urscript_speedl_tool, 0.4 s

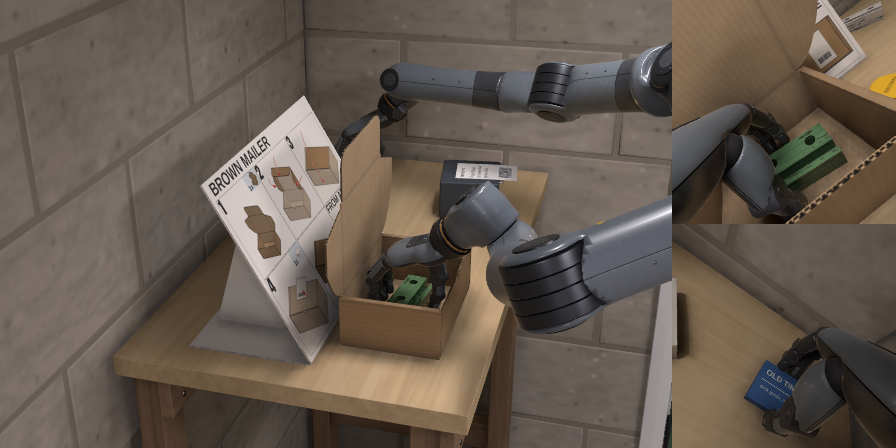R 34 757 1905, -4 100 -6, -94 -2 33, 51, tips 17 15 124, 27 82 125, 6 82 124, -16 82 121. L 100 746 1341, -5 99 13, 90 10 -43, 63, tips 17 -7 124, 27 -86 125, 6 -87 124, -16 -86 121. Base. Camera 773, -1 42 91, 100 2 0

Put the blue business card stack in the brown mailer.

speedl(in_tool([0.001, -0.002, -0.003, 0.00, 0.00, 0.00]), a=5) # right
rq_move(160) # right
set_thumb([-0.001, 0.002, -0.002]) # right
set_index([0.000, -0.004, 0.000]) # right
set_middle([0.000, 0.000, 0.000]) # right
set_ring([0.000, 0.000, 0.000]) # right
speedl(in_tool([0.000, -0.001, -0.005, 0.00, 0.00, 0.00]), a=5) # left
rq_move(89) # left
set_thumb([0.000, 0.000, 0.000]) # left
set_index([0.000, 0.000, 0.000]) # left
set_middle([0.000, 0.000, 0.000]) # left
set_ring([0.000, 0.000, 0.000]) # left
set_base([0.000, 0.000, 0.000])
